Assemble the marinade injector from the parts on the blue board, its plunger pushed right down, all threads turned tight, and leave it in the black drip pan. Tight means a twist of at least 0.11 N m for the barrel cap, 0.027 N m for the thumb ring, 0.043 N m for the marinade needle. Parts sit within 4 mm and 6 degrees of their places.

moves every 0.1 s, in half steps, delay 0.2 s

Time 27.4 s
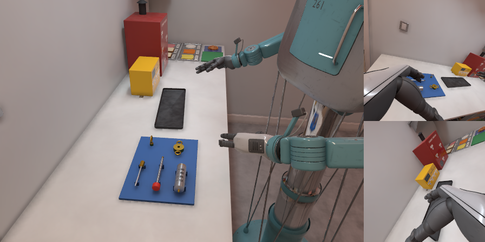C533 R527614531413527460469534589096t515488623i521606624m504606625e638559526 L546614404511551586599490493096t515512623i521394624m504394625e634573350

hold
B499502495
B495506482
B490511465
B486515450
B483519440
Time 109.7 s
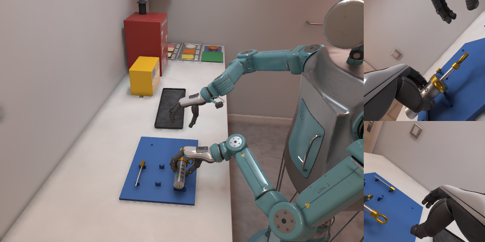C533 R503649477473596491404474513059t515510624i521584626m504583625e578608541 L502669428451587496587549491029t515478625i521434625m504433625e573648359

L502516499
L500516500501500498500
L501512502
L500506500
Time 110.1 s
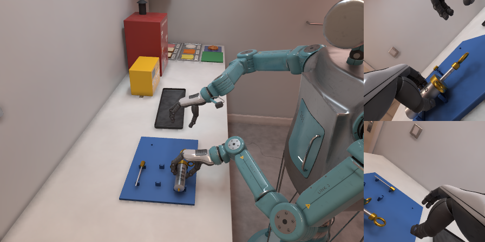C533 R503649477473596491404474513059t515510624i521584626m504583625e578608541 L502672428453588497588546492029t515478625i521434625m504433625e574649359

L502502499
hold
hold
hold
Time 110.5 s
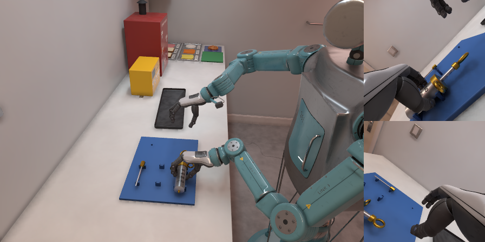C533 R503649477473596491404474513059t515510624i521584626m504583625e578608541 L502674428453588497588546492029t515478625i521434625m504433625e575649359

L500500500t501488497i500507498m500503499
L500500500501500502500t500499500i500501500m500501500
Lt500501500i500499500m500499500
L500500500499500504500t500501500i500498500m500498500
L502494499t500501500i500497500m500497500
L502488499501500502500t500501500i500497500m500497500
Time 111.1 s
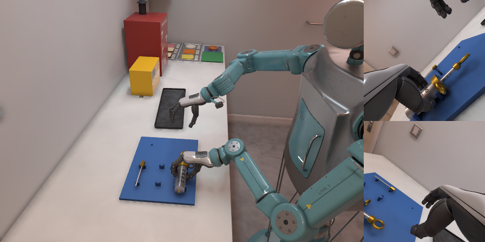C533 R503649477473596491404474513059t515510624i521584626m504583625e578608541 L502674428452588497588547492032t515481625i521433625m504433625e575649359

L502478499t500506499i500492500m500491500
L501468502499500498500i500492500e487492500
L493462504501500496500e478486504
L480464508500502494500t500499500
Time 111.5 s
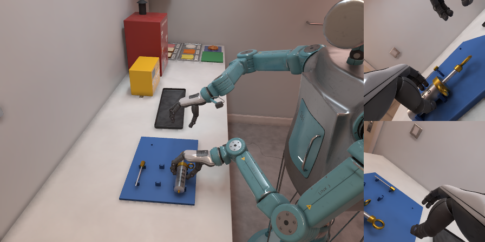C533 R503649477473596491404474513059t515510624i521584626m504583625e578608541 L502670428451587498587549492043t515485624i521427625m504426625e574648359

L453472512502502491500
L430480519503502491500
L413486524503502491500
L405490524503502491500t500499500
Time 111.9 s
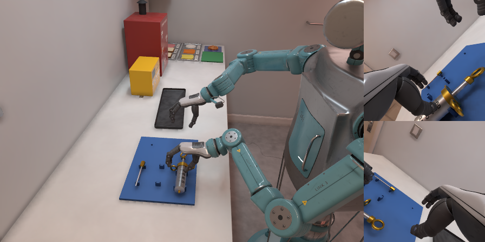C533 R503649477473596491404474513059t515510624i521584626m504583625e578608541 L496663430456590499589544491048t515485624i521423625m504422625e567643363

L407492524503502491500e455450545
L419494522504502493500e461450543
L442496515505502494500e472462533
L463498509
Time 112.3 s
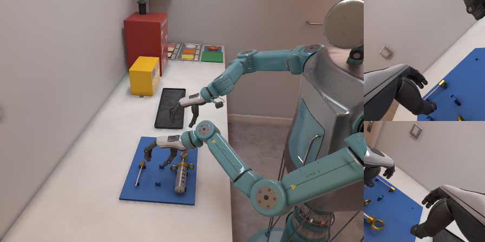C533 R503649477473596491404474513059t515510624i521584626m504583625e578608541 L477661436462593501592538491047t515484624i521423625m504422625e558633373

L482498503
L494498500500500500500
L500500500
hold
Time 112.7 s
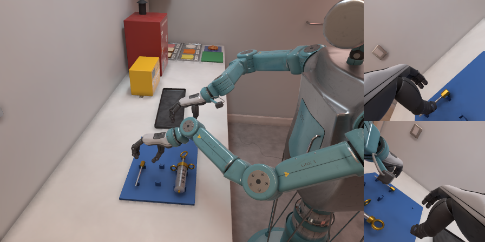C533 R503649477473596491404474513059t515510624i521584626m504583625e578608541 L470661437464593503593536491047t515484624i521423625m504422625e556630376

L500502500t500497500i500502500m500503500
L496510501t500495500i500504500m500505500
L492522502m500505500e496494501
L488538502t500496500i500504500m500505500e490486503
L483548499t500496500i500504500m500505500e488480508
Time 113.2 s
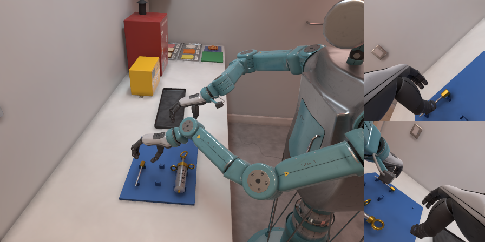C533 R503649477473596491404474513059t515510624i521584626m504583625e578608541 L469662437464593503593536491042t515482624i521425625m504425625e556630377

L482548501i500504500m500505500e489480514
L484542503502500499500t500496500i500504500m500505500e493484517
L489528499t500496500i500503500m500505500e496488514
L494514500t500496500i500504500m500505500e498490509
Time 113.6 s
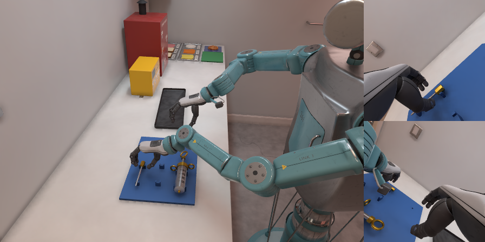C533 R503649477473596491404474513059t515510624i521584626m504583625e578608541 L466672438464593503593536491031t515477624i521430625m504432625e553626379

L498506501t500496500m500505500e498494507
Lt500496500i500504500m500505500e499500502
Lt500496500i500504500m500505500
Lt500496500i500504500m500505500
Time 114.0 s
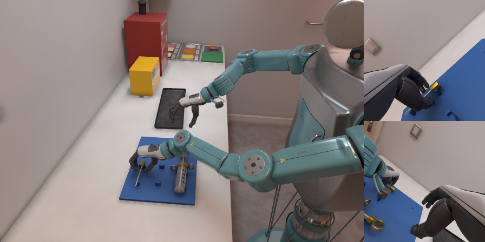C533 R503649477473596491404474513059t515510624i521584626m504583625e578608541 L465675438464593504593536491022t515473624i521434625m504438625e553624381

Lt500496500i500504500m500505500
Lt500496500i500504500m500505500
Lt500496500i500504500m500505500
Lt499496500i500504500m500504500
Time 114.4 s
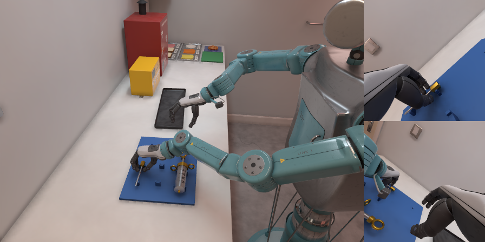C533 R503649477473596491404474513059t515510624i521584626m504583625e578608541 L465675438464593504593536491012t516468624i521439625m504444626e553624381

Lt499495500i500504500m500500499
L500502500t499500500i500504500
Lt500501500i500504500
Li500505500
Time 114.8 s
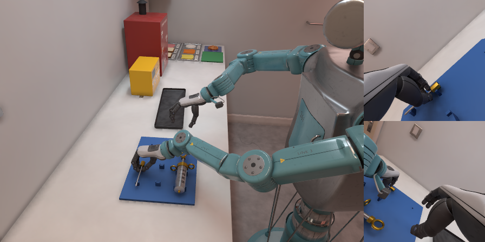C533 R503649477473596491404474513059t515510624i521584626m504583625e578608541 L465675438464593504593536491004t515464625i521444625m504446626e553624381

Lt501495498i499501499m500501499
Lt501490497i499503498m500503499
Lt501486496i499506497m500504499e496494499
Lm500504498
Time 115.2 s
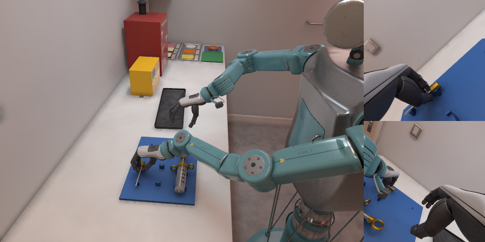C533 R503649477473596491404474513059t515510624i521584626m504583625e578608541 L464675438464593504593536491003t515464624i521446625m504446625e553624381

Lt501489497i500507497m500505498
hold
L500498500
L500494500
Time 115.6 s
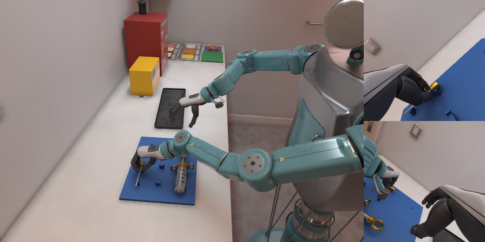C533 R503649477473596491404474513059t515510624i521584626m504583625e578608541 L465675438464593503593536491001t515462624i521446625m504446625e553624381

L501488498
R499502496 L505480490e490496474
R500502492499500498500 L513476479e491498455
R500502485 L523478460e494508431
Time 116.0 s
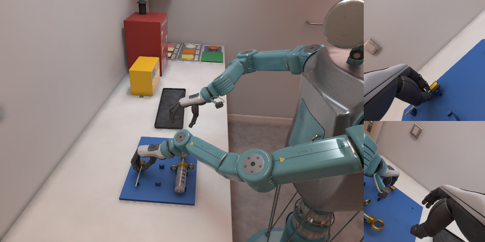C533 R503649477473596491404474513059t515510624i521584626m504583625e578608541 L465674438464593503593536491001t515462624i521446625m504446625e552624380

R499502482499500496500 L537482441
R499506477501500496500 L545486426
R498504473501498496500 L547486419
R498506473499498496500 L551490418499498498500
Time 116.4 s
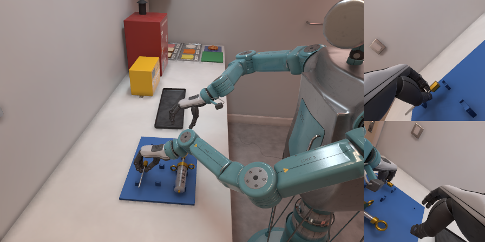C533 R503650474475596491404477513059t515510624i521584626m504583625e576609538 L471669428464593504593536491001t515462624i521446625m504446625e552626360

R497506470498500494500 L552492422e525500409
R497506457500500492500 L552498428499500498500e527498417
R495506443499498490500 L551504434e532502426
R496510430498498486500 L552512443e535506435
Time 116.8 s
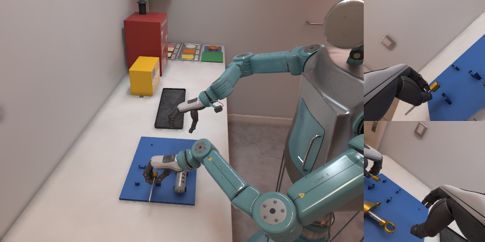C533 R503651469479597490403480513059t515510624i521584626m504583625e573610535 L480667413464593503593536492001t515462624i521446625m504446625e556627345

R493510421497498484500 L552518451e535504443
R494510416497496484500 L551522455499500498500
R495510420498496486500 L547520463t500489496i499506498m501505497
R495514426498498488500e468502434 L535516479
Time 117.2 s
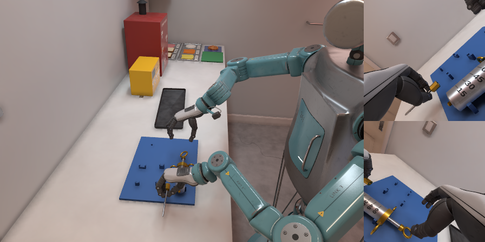C533 R502653454488599489401490512059t515510624i521584626m504583625e564612523 L492669400465594503593535491001t515462624i521446625m504446625e564628330

R494518433498500488500e473500437 L523512493
R495520443499498490500 L512510505
R498518452500498492500 L505508511
R498514467498500494500 L502506512
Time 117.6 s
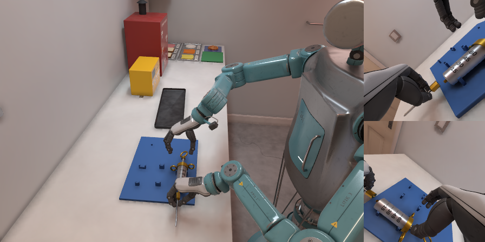C533 R501656436500599488400501510059t515510624i521584626m504583625e556613506 L500673395465594503593535491001t515462624i521446625m505447625e569630324

R498510480499500496500
R499506490 L499502502
hold
hold
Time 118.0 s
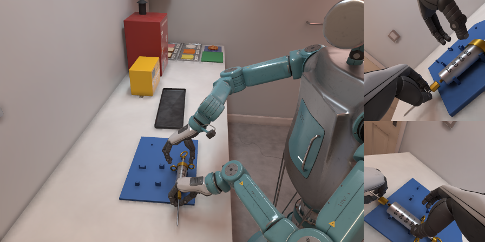C533 R501659430504599487401505509059t515510624i521584626m504583625e555613501 L500674397466594503593535491001t515462624i521446625m505447625e569630326

hold
R502510499t500505500i500495500m500495500 L499498502499504498500
R501522498 L497498505499506498500
R501538496t500505500i500495500m500495500 L498500507500506500500
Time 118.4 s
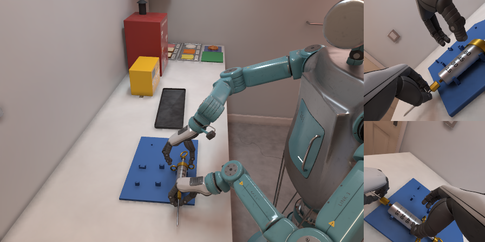C533 R501660430504599487401505509057t515511624i521582626m504582625e555614501 L500674397466594503594534490001t515462624i521446625m505447625e568630326

R500548494498500501500t500504500i500495500m500495500 L500500508500506500500
R502550493t500504500i500495500m500495500 L501500510
R501544496t500504500i500495500m500495500 L501500510501500502500
R501532498t500504500i500494500m500495500 L502500506501500510500
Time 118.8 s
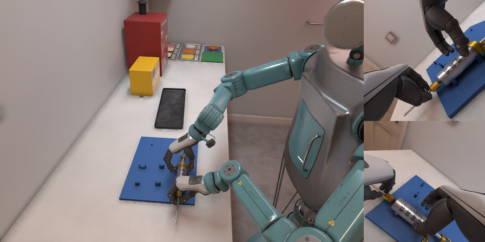C533 R502668429504599487401505509046t515516624i521576626m504576625e556617500 L500674399466594504593534487001t515462624i521446625m505447625e568630326

R501518498t500504500i500494500m500495500 L503500503502500520500
Rt500504500i500494500m500495500 L507502502503500532500
Rt500505500i500494500m500495500 L509504502503500543500e533530498
R500500500t499500500i500499500m500494500 L508504500504500549500e534530502
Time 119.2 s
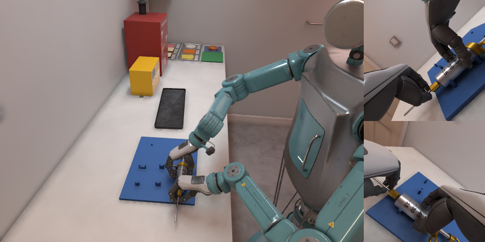C533 R502674428504599486401505509034t515520625i521569626m504570625e558621498 L500674400457590505589543487001t515462624i521446625m505446625e570632326

Rt500505499i500496499m500498499 L506504500504502549500
Rt501514497i500491497m501497498 L506504500504502541500
Rt502523494i499486496m501494497 L506504500503500532500
Rt502523494i499486496 L502502501501500518500
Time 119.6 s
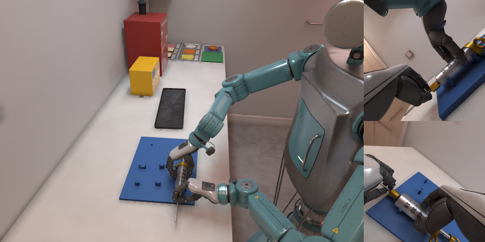C533 R502674428504599486401505509032t515521625i521567626m504568626e558621498 L500674400429570508570571488001t515462624i521446625m505446625e577638327

Rt502523494i499485496m500492498
Rm500492497 L498498501501500502500
hold
hold
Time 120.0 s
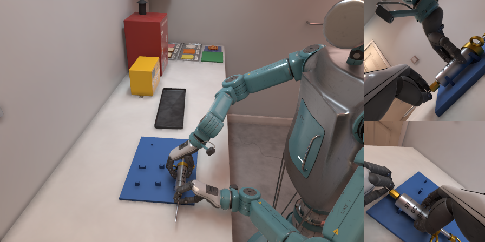C533 R502674428504599486401505509030t515523624i521567626m504567625e558621498 L501674400422562508561578489001t515462624i521446625m505447625e580641328

Lt500492497i500504498m500504498
L502500499499500502500t500497499i500501499m500501499
L502498501500500506500t500501500i500499500m500499500
L504498501500500508500t500501500i500499500m500499500
R500496500 L510492499501500504500t500502500i500498500m500498500
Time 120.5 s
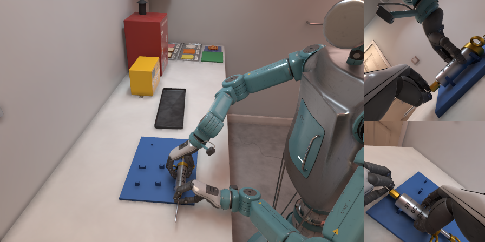C533 R502674428504599486401505509029t515522624i521566626m504567625e558621498 L501674400420560508559580489003t515463624i521445625m505446625e580642329

R500492500 L518484497499500498500t500502500i500497500m500497500
R498478501e493484504 L532478497498500494500t500505500i500493500m500493500
R499464502498500499500 L545476497500500494500t500510500i500489500m500488500
R495446510489494493500 L556476498501500496500t501512500i500486500m500486500
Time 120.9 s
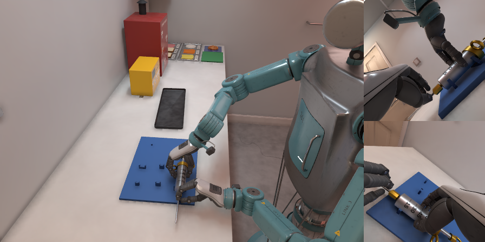C533 R502673428504599486401505509029t515522624i521566626m504567625e558621498 L503671400420560509559580489008t514466624i521443625m504443625e581642328

R490428522479488487500 L561472502503500497500e517496480
R482412539466476479500 L550460512510504497500
R478402552456464478500 L532448524516506497500t500502500
R474394560448456488500 L515434535520506496500
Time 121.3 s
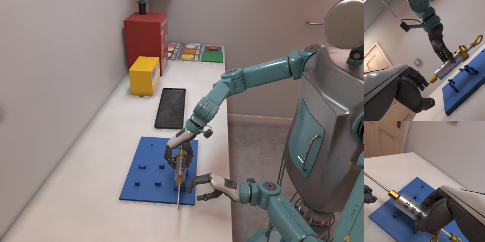C533 R501661431512596477401513502029t515522624i521566626m504567625e557616504 L516666400422562510561578490034t515477624i521428625m504429625e585641323

R475388562443456505500 L503424543523508493500
R479386563439462527500 L495420545527510494500e469494516
R484388563436474544500 L493420546527510494500e465492521
R489398560431488556500 L495418545527508494500e466494527
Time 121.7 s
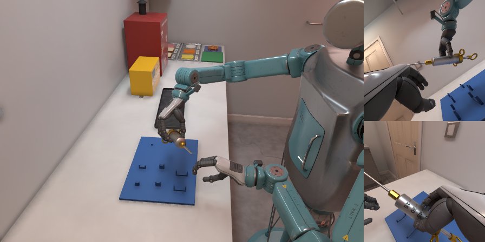C533 R496638442527581449406510466029t515522624i521566626m504567625e561611518 L518651408426563524564577499036t515479624i521428625m504428625e583640323

R495410552430498559500 L495418545525508494500e466496531
R502434535442504549500 L492420544525510494500e464496534
R505456517456506534500 L490418543525510494500e461494537
R508472500471506521500t504523494i500485495m500493498 L489414539524508495500e460488539
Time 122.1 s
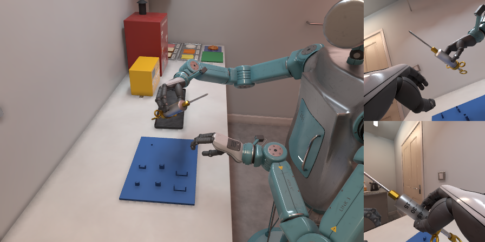C533 R493616453504554416416456468029t514522624i521566626m504567625e573621528 L517633419431559541568573510036t515479624i521428625m504428625e576639329

R512480492479504513500 L488414537522506496500e458484542
R515482487483502511500 L488414535522506496500e457480544
R513488488486502508500 L488416535520508496500e457480544
R510490491489502505500 L486422531518506497500e461478543
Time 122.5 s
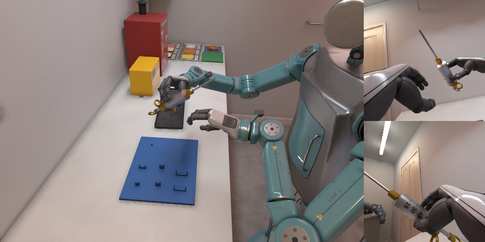C533 R495610452494535407423438482029t515522624i522566626m504567625e579632524 L515615428436554555572568518036t515479624i521428625m504428625e567637337

R505492494493500504500 L490430528516506497500e468478541
R503496497 L494448521511504497500e478482530
L496468514508502498500e487488519
L498484507e492494509
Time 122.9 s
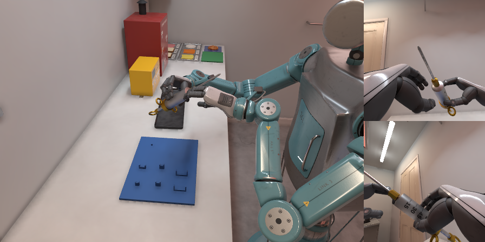C533 R496608451491528404426434487029t515522624i522566625m504567625e581636521 L512599435440548564574563522036t515479624i521428625m504428625e559632347

hold
hold
hold
hold
R502498501498500499500 L500494508499500498500t500497500i500501500m500502500
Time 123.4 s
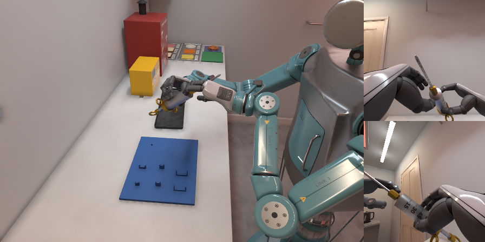C533 R496608451492528404426434487029t515522624i522566625m504567625e581636521 L512596436441547565575562524036t515479624i521428625m504428625e557630349

R502498499494500495500 L501488516t500495500i500504500m500504500
R502498499494498495500 L500484521499500496500t500495500
R502498499496498495500 L502486520t500495500i500504500m500504500
Rt505524493 L502492512499500498500t500496500i500504500m500504500
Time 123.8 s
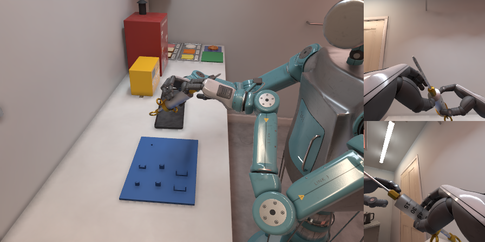C533 R497608451492527404425435488029t515522624i522566625m504567625e581637521 L512595438441548565575561524032t515476624i521429625m504430625e556629352

L501496504t500496500m500504500
Lt500496500i500504500m500504500
Lt500496500i500504500m500504500
Lt500496500m500504500
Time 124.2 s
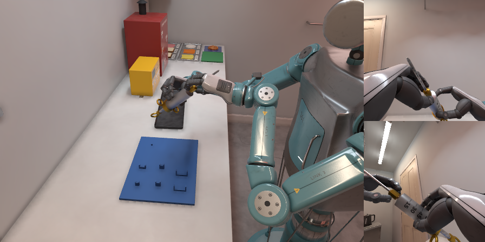C533 R497608450493525403424436489029t516522624i522566626m504566625e581637521 L512593441442549565577560523020t515470624i521434625m505435625e554628356

Lt500496500i500504500m500504500
Lt500498500i500504500m500504500
L500500500498502501500t500497499i500501500m499500500
L500500500491510505500t501488496i499505498m500502499
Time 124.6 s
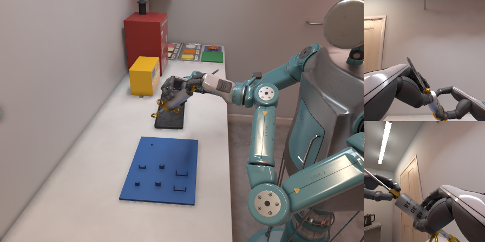C533 R497608450493525403424436489029t516522624i522566625m504566625e581637521 L512593440442549565577560523013t516467625i521438625m505440625e554628356

R500498500502498499500 L500500500481520512500t502480492i499510495m500505497
R500498500503494497500t502524494 L498498499463540522500t502479492i499513495m500506497
R498498501507492496500 L496498501445558531500t500487495i500509497m500504498e483410394
R498498501507492496500 L498498501438566535500t500486495i500510497m501505498
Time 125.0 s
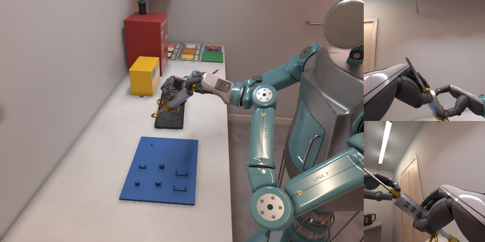C533 R497608450495526404424437487029t516522624i522566625m504566625e581637521 L512593441446553566574566508010t516464624i521439625m504440625e553626351

R498496501507492496500 L498496501439564533500t500484494i500511496
R500496500507492496500 L498494501448558528500t501481493i499512496m500506498
R500496500509492495500 L500496500456550526500
R498498499509492495500 L499496498463542522500
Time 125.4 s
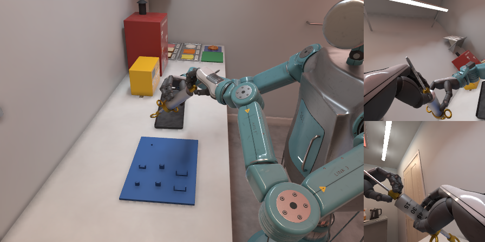C533 R497608450501531405423440479030t515521625i522565625m504566625e578633522 L512593441460570560546571448010t516464624i521439625m504440625e550604332

R498496501507492496500 L498496499466536519500t500482493m501506497
R498496501507492496500 L498496501471530515500
R498498501507492496500 L501498502475526514500
R498498499510492497500 L501498502473528514500
